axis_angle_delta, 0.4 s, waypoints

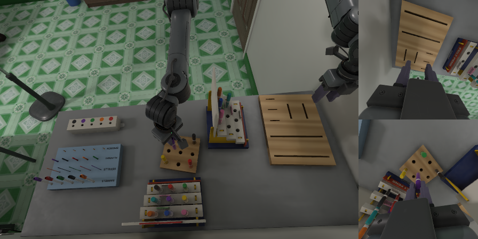R 355 -292 196, 0 0 -100, -72 70 0, 15. L 259 250 253, 0 0 -100, 0 -100 0, 39. Base. Camera 617 -210 838, -47 -7 -88, 3 99 -10

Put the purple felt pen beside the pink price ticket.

right position: 2.7 7.0 5.2; rotation: 0.02 0.02 1.00 14.0; gripper: 0.0
left position: 0.0 0.0 0.0
base: 0.0 0.0 0.0
